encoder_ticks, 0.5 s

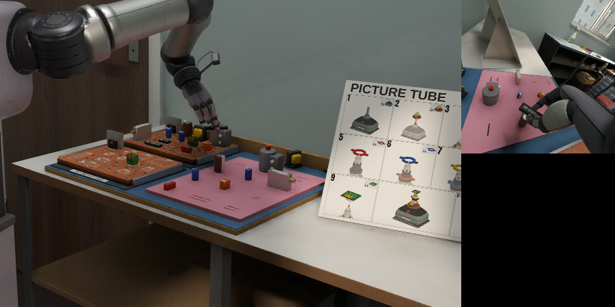R joints 113 38 41 88 97 99 18, 474 -316 128, 21 -37 -91, -88 -48 -1, 4, tips 13 28 104, 13 52 105, 6 38 53, -8 36 47. Torso joints 743. Base. Camera -1087 -855 550, 91 29 -28, 31 -95 3
3335,2486,2516,3044,3149,3176,2253,4,13,28,104,13,52,105,6,38,53,-8,36,47,743,0,0,2048

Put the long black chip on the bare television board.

3271,2317,2593,3040,3482,3172,2687,0,13,36,102,14,44,103,6,38,53,-8,36,47,742,0,0,2048
